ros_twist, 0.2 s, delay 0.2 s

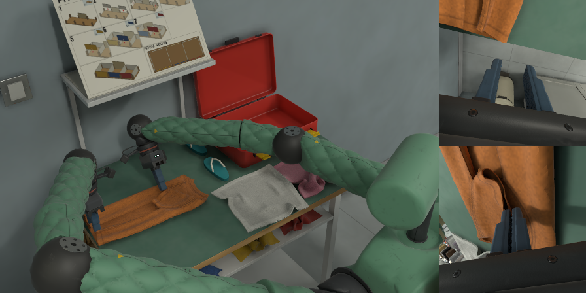R 870 217 835, -56 0 -83, 83 1 -56, 2. L 755 495 914, 0 0 -100, -100 -1 0, 30. Camera -408 791 1978, 69 -43 -58, -55 -83 -3

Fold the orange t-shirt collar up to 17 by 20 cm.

right_twist: {linear: {x: 0.002, y: 0.000, z: -0.002}, angular: {x: 0.00, y: 0.00, z: 0.00}}
right_gripper: {position: 0.005}
left_twist: {linear: {x: 0.000, y: 0.000, z: 0.000}, angular: {x: 0.00, y: 0.00, z: 0.00}}
left_gripper: {position: 0.030}
